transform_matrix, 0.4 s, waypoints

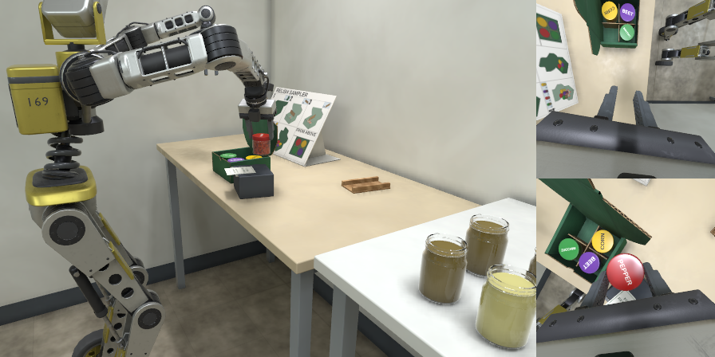R 548 -87 972, 26 26 -93, 71 -71 0, 59. L 517 263 1155, -5 -20 -98, -98 19 1, 29. Base. Camera -40 -1206 1250, 46 83 -32, 88 -48 0
right matrix: 0.655 0.709 0.263 0.548 0.659 -0.705 0.262 -0.087 0.371 0.002 -0.929 0.972; gripper: 0.059
left matrix: -0.190 -0.981 -0.045 0.517 -0.960 0.195 -0.201 0.263 0.206 0.005 -0.979 1.155; gripper: 0.029
base: 0.000 0.000 0.000

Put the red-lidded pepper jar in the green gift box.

right matrix: 0.653 0.709 0.265 0.567 0.658 -0.705 0.264 0.076 0.374 0.002 -0.927 0.957; gripper: 0.044
left matrix: -0.190 -0.981 -0.045 0.517 -0.960 0.195 -0.202 0.263 0.207 0.005 -0.978 1.155
